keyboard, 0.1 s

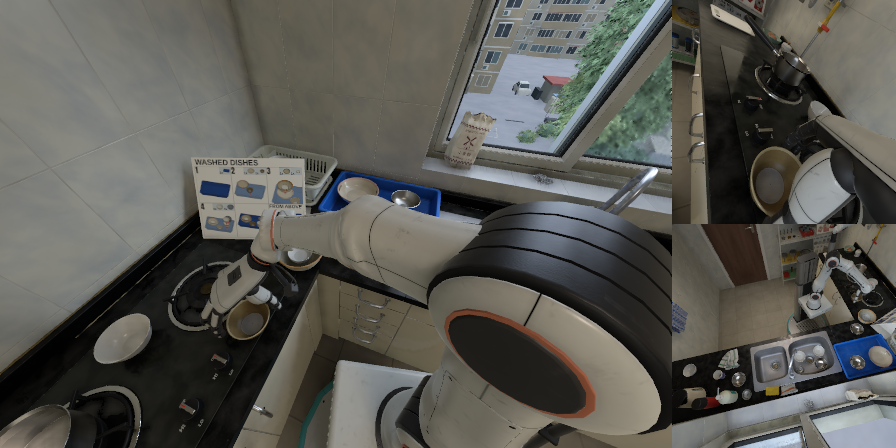R -231 600 248, 0 100 -1, -91 0 -41, 128, tips 21 -8 177, 34 141 178, 9 141 178, -14 57 94, -30 55 85. Base. Camera 1480, 0 71 71, 100 0 0

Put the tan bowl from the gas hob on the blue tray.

> x5 thumb 0 3 0 index 0 -3 0 middle 0 -2 0
